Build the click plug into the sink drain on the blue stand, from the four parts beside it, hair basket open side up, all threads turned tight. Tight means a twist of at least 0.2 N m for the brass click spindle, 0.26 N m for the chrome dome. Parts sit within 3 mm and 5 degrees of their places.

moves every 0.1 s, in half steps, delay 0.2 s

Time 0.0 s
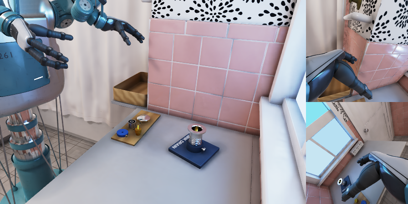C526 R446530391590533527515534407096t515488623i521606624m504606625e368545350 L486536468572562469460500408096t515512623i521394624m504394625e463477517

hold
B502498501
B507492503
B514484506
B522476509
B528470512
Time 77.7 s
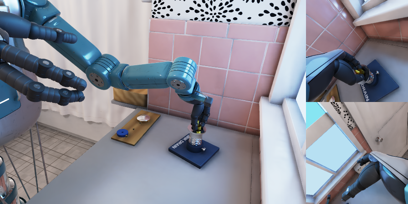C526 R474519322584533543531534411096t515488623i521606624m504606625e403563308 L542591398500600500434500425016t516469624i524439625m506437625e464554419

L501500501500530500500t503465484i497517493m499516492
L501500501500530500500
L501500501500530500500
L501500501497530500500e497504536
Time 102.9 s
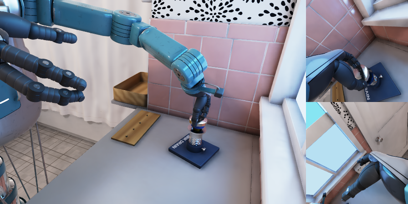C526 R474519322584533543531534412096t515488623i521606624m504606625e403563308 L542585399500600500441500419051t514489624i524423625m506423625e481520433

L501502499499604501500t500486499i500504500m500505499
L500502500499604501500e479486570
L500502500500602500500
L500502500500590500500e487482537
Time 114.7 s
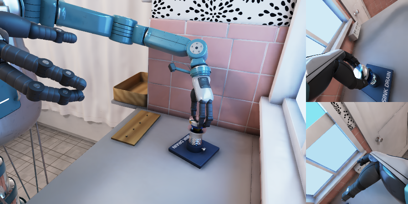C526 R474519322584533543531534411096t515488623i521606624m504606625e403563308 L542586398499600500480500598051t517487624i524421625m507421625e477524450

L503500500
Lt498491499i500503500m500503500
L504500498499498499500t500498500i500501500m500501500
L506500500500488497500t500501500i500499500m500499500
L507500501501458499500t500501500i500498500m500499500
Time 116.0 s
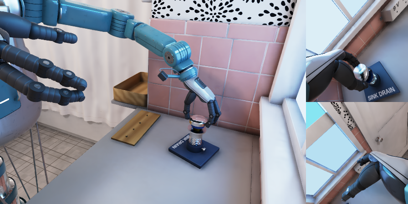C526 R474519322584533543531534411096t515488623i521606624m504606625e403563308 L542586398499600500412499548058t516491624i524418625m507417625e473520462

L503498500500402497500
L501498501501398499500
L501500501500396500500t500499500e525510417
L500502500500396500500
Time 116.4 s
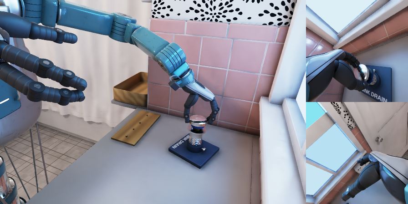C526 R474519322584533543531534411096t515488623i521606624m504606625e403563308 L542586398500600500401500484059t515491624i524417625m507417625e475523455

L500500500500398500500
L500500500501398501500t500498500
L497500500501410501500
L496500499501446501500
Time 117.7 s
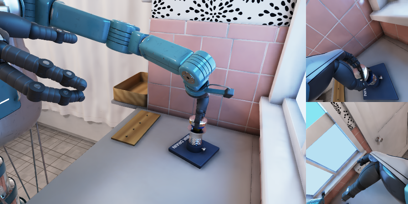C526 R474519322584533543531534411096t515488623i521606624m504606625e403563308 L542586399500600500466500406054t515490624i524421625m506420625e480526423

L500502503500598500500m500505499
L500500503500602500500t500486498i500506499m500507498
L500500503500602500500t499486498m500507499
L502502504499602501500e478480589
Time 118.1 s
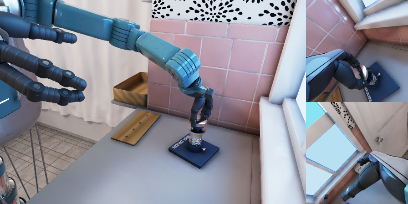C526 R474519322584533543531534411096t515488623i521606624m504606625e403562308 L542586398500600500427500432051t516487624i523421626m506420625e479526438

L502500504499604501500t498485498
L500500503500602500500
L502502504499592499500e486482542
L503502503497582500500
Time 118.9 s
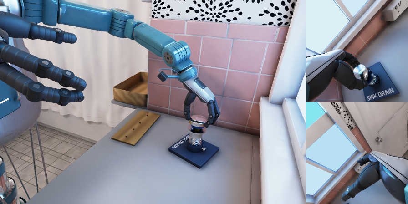C526 R474519322584533543531534411096t515488623i521606624m504606625e403563308 L542586398499600501418499557051t516487624i524422625m506421625e473520461

L506500503499578499500t497486498
L506500503499578499500
L506500500499552499500
L506500500500522500500
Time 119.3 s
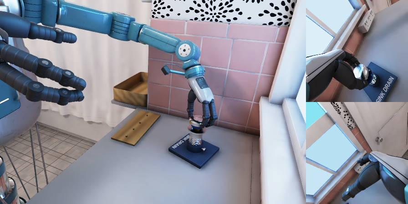C526 R474519322584533543531534411096t515488623i521606624m504606625e403563308 L542586398500600501458499591051t517487624i524422625m506421625e475523456

Lt495486498m500506499
L506500500
hold
L503502500500500500500
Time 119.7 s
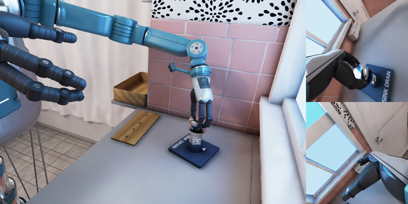C526 R474519322584533543531534411096t515488623i521606624m504606625e403562308 L542586398500600500481500598051t517487624i524422625m506421625e477524450

hold
L503500500
hold
Lt498491499i499503500m500504499
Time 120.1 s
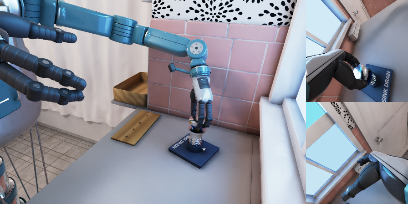C526 R474519322584533543531534411096t515488623i521606624m504606625e403562308 L541586398500600500481499598051t516487624i524422625m506421625e477524450

L506500500500496500500t500498500i500501500m500501500
L508500500499484499500t500501500i500499500m500499500
L507500501500456500500t500501500i500498500m500499500
L504500501500432500500t499501500i500498500m500498500
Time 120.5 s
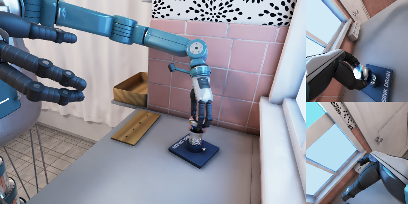C526 R474519322584533543531534411096t515488623i521606624m504606625e403563308 L541586398500600500480499598052t516488624i524422625m506421625e477524450

L500500500500424500500t500502500i500498500m500497500
L499500499499426499500t500502500
L499500499499428499500t500501500i500498500
L499500499499428501500
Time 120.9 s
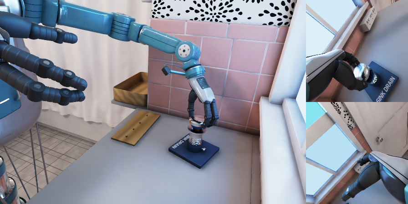C526 R474519322584533543531534411096t515488623i521606624m504606625e403563308 L542586399500600501443499582056t516490624i524419625m506419625e474522459

L503498500499424501500t500499500
L503498500499418499500
L503500500500408497500i499499500
L503500500501402499500
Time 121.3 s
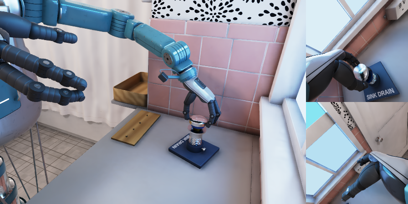C526 R474519322584533543531534411096t515488623i521606624m504606625e403563308 L542586398499600500409499542058t516491624i524417625m506417625e473520461

L500500500500398500500
L500500500500396500500e523512418
L501500501500396500500t500499500
L501500501501398501500
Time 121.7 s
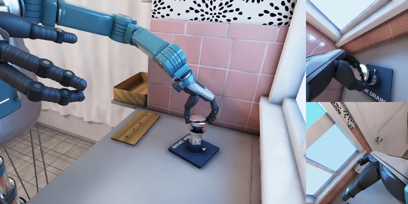C526 R474519322584533543531534411096t515488623i521606624m504606625e403562308 L542586398500600500403500475059t515491624i524417625m506417625e476524451

L499500501501398501500
L497500500501410501500
L496500499501446501500t500498500
hold
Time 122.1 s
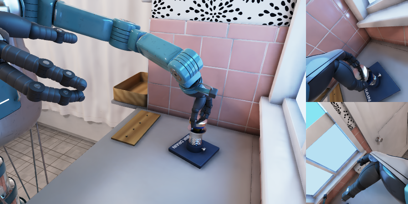C526 R474519322584533542531534411096t515488623i521606624m504606625e403563308 L543586399500600499446499416059t515491624i523417625m506417625e480527431

Lt500499500
hold
Li500501500m500501500
Li500505500m500505500
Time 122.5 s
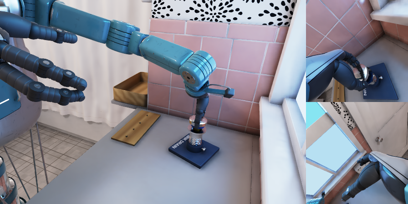C526 R474519322584533543531534411096t515488623i521606624m504606625e403563308 L542586399499600500468500405058t515490624i523417625m506417625e480527422

L500500500500502500500
Lt500496500i500501500m500501500
L500500500500504500500t500491500i500501500m500501500
L501500499500532500500t501486499i500503500m500503499
L503500500499570499500i500504500m500505499e501494585
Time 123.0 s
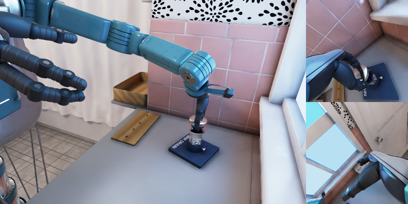C526 R474519322584533543531534411096t515488623i521606624m504606625e403563308 L542586399500600500467500406054t515490624i523420625m506420625e480527422

L501500501499594499500t500486499i500507500m500507499
L501500501500602500500m500507499
L501500501500604500500
L501500501500604500500t501485498i499505499e481482589
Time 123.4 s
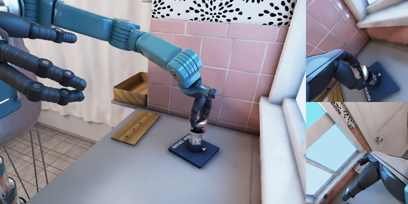C526 R474519322584533543531534411096t515488623i521606624m504606625e403562308 L542586398500600500431500427051t515487624i524421625m506420625e479526436

L501500501500604500500
L501500501499602501500
L503500500497594500500
L501502499499586499500e490480529
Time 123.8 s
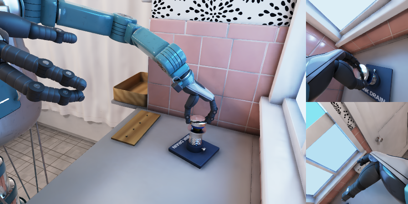C526 R474519322584533543531534412096t515488623i521606624m504606625e402562308 L542586398500600501400500494051t516488625i524422625m506421625e475523455

L501500499499578499500
L503500500500574500500
L503500500500572500500t498485498
L503500500500572500500
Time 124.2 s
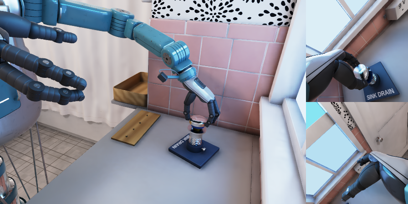C526 R474519322584533543531534411096t515488623i521606624m504606625e402562308 L542586398500600501416499554051t516487624i523421625m506421625e473519461

L503500500499576499500
L504500498497580500500
L503500497497562500500
L503500497499530501500
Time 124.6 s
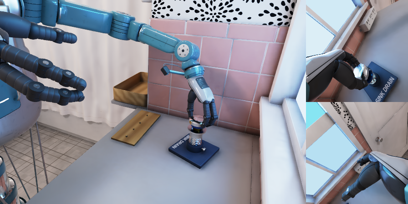C526 R474519322584533543531534411096t515488623i521606624m504606625e402562308 L542586398500600501454499589051t517487624i524421625m506421625e474522457

L503500497500508500500
hold
hold
L500500500
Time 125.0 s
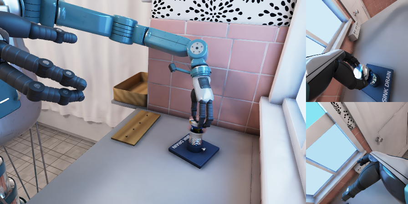C526 R474519322584533543531534411096t515488623i521606624m504606625e402562308 L542586398500600500481500598051t517487624i524421625m506421625e477524449

Lt496485498
hold
hold
L504500498500498500500t498489499i500504500m500505499
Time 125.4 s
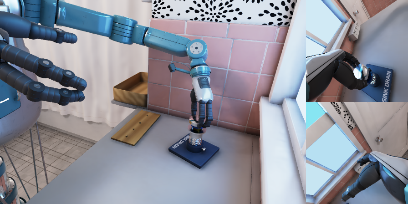C526 R474519322584533543531534411096t515488623i521606624m504606625e402562308 L542586398500600500481500598051t516487624i524421625m506421625e477524450

L504500498500490500500t500496500i500502500m500502500
L504500498500462500500t501500500i500499500m500499500
L504500498500434500500t501501500
L501500499500424500500t501501500i499498500m500498500
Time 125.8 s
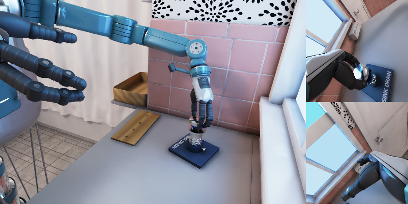C526 R474519322584533543531534411096t515488623i521606624m504606625e402562308 L542586398500600500478500598052t515488624i524421625m506421625e476524451

L499500499499426499500t500502500i499498500m500497500
L499500499497428500500t500502500i500498500
L499500499499428501500
L500500500500424500500i500499500
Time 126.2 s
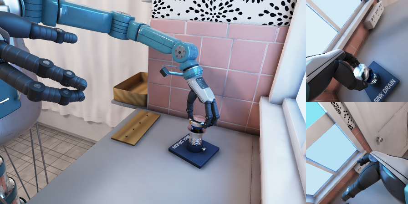C526 R474519322584533543531534411096t515488623i521606624m504606625e402562308 L542586398500600501434499576056t515490624i523419625m506419625e473521460

L503498500500420500500t500499500i500499500
L503500500499410499500
L503498500499402499500
L501500501501398499500
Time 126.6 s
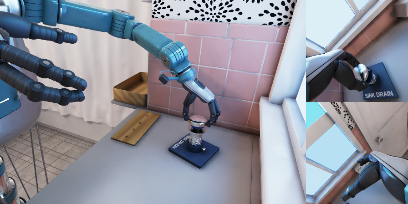C526 R474519322584533543531534411096t515488623i521606624m504606625e402562308 L542586398499600500405499531059t515491624i524418625m506417625e473521460

L501500501500398500500e525510420
L500502500500398500500
L499500501501396501500
L499500501501396501500
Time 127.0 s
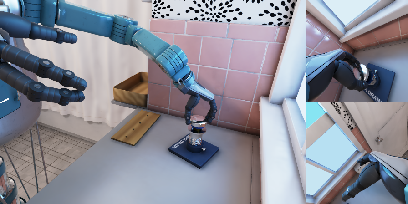C526 R474519322584533542531534411096t515488623i521606624m504606625e402562308 L542586398500600499408500461058t515490624i524417625m506417625e477524448

L497500500501404501500
L496502499501440501500
hold
L500500503500496500500
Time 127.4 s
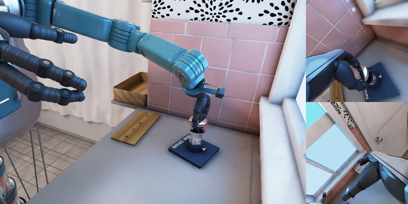C526 R474519322584533542531534411096t515488623i521606624m504606625e403562308 L542586399500600500458500409058t515490624i524417625m506417625e480526426

hold
hold
L501500499500502500500t500495500i500505500m500505500
L501500501
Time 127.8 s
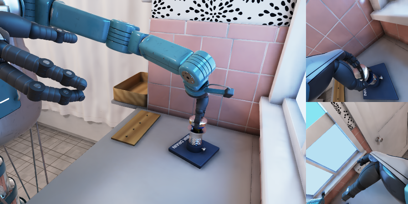C526 R474519322584533543531534411096t515488623i521606624m504606625e402562308 L542586399500600500468500405058t515490624i524417625m506417625e480526422

L501500501500504500500t500495500
L501500501500510500500t500497500i500500501m500500499
L501500501500542500500t501491499i500502500m500502499
L501500501500578500500t501486499i500504500m500505499e500492592
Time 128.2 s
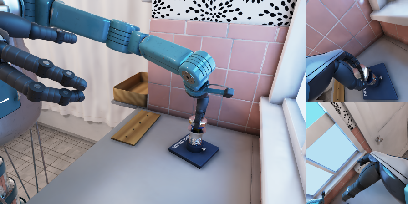C526 R474519322584533543531534411096t515488623i521606624m504606625e402562308 L542586399500600500466500406053t515489625i524421625m506421625e480526423

L501500501500598500500i500505499
L501500501500602500500t500485498i500506499m500507499
L501500501500604500500
L501500501500604500500e478480589
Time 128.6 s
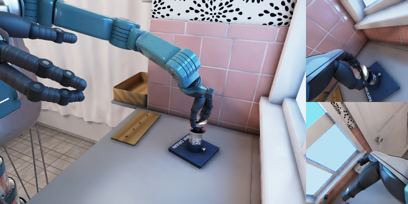C526 R474519322584533543531534411096t515488623i521606624m504606625e402562308 L542586398500600500427500432052t516488625i524421626m506421625e479525438

L501500501499602501500
L501500501499600501500
L501500501497592500500e486482542
L501500501499582499500
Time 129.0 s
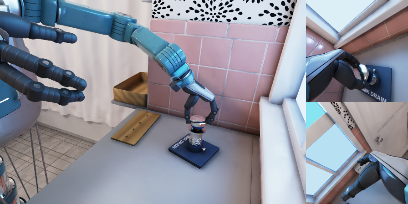C526 R474519322584533543531534412096t515488623i521606624m504606625e402562308 L542586398499600501400499499051t516488624i524422625m506421625e475522456

L501500501500576500500
L503500503500574500500
L503500503497572500500t498486498
L503500503499572501500
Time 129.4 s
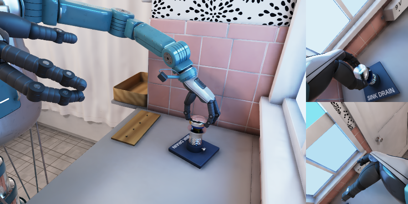C526 R474519322584533543531534411096t515488623i521606624m504606625e402562308 L542586398500600501418499557051t516487624i524421625m506421625e473519461

L504500501500576500500
L504500501499578499500
L503500500499552499500
L503500500500522500500
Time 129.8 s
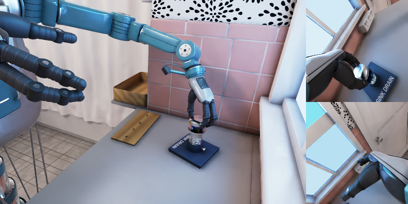C526 R474519322584533543531534411096t515488623i521606624m504606625e402562308 L542586398500600501458499591051t517487624i524421625m506421625e475523456

hold
hold
L500500500t496486498
hold
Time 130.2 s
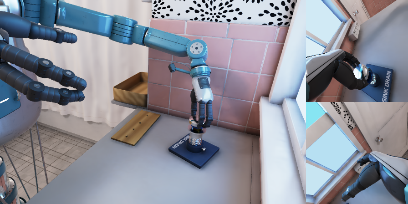C526 R474519322584533543531534411096t515488623i521606624m504606625e402562308 L542586398500600500481500598051t517487624i525421625m506421625e477524450

hold
hold
L500500500
hold
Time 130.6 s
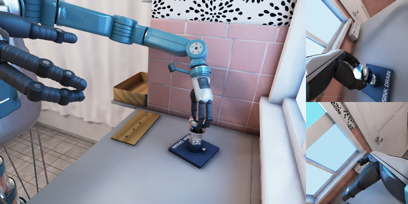C526 R474519322584533543531534411096t515488623i521606624m504606625e402562308 L542586398500600500481500598051t515487624i524421625m506421625e477524450

hold
Lt500487499m501507499
hold
L503500500t500493500i499503500m500504500
L506500500500498500500t500499500i500499500m499500500
L506500500500478500500t500501500m499499500
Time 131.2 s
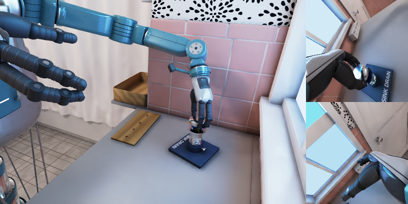C526 R474519322584533543531534411096t515488623i521606624m504606625e402562308 L542586398500600500481500598051t514487624i524421625m507420625e476524450

L504500501500446500500t499501500i500498500m500498500
L501500501500428500500t499501500i500498500m500497500
L499500499500426500500t500502500i500498500
L499500499497428500500i500498500
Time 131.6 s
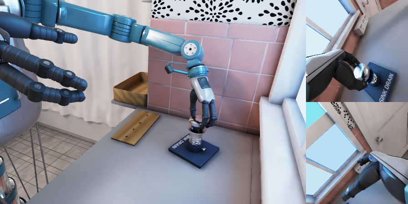C526 R474519322584533543531534411096t515488623i521606624m504606625e402562308 L542586399500600501457499590055t514489624i525419625m506419625e475524455

L500500500497428500500t500501500m500499500
L500500500500424500500
L501498499500422500500t501499500i499500500
L503498500499416499500
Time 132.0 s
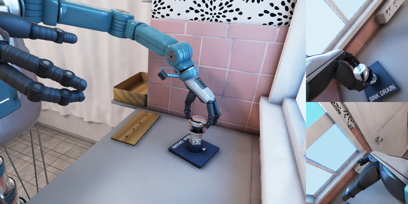C526 R474519322584533543531534411096t515488623i521606624m504606625e402562308 L542586399499600500418499557059t514491624i525417625m506417625e473520462

L503500503500406500500
L501500501500400500500
L501500499501398499500e522512428
L501500501501396499500
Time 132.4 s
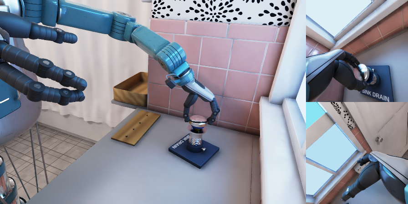C526 R474519322584533543531534411096t515488623i521606624m504606625e402562308 L542586399499600500400499497058t515490624i524417625m506417625e474522457

L501498501501396499500
L500500500500396500500
L500502500501398501500
L497502500501420501500t501498500
